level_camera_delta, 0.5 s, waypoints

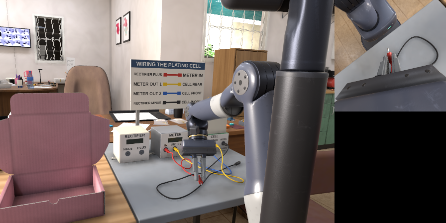R 119 347 743, 4 86 -50, -100 1 -5, 11. Base. Camera 396, 1 18 98, 100 -3 0

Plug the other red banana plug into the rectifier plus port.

R478475521499540500489 B500500500
